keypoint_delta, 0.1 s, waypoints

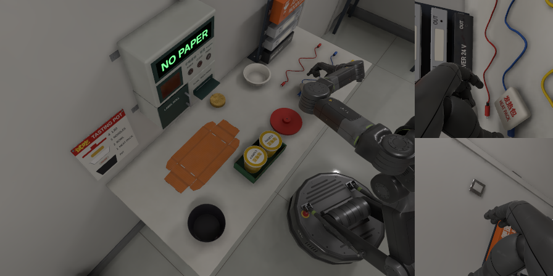R 637 501 942, -95 -2 32, 31 18 93, 96, tips 15 -12 123, 21 106 124, 4 106 125, -13 107 122, -28 104 102. L 511 1054 936, -58 81 -7, 11 0 -99, 52, tips 15 -1 124, 15 -93 125, 6 -44 74, -10 -40 66, -22 -39 60. Base. Camera 1124, 0 87 50, 100 0 0

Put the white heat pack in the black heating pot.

R500500500500500501501500501 L490536498501502508503501499t500500500i500500500m500500500r500500500l501500500 B500500500
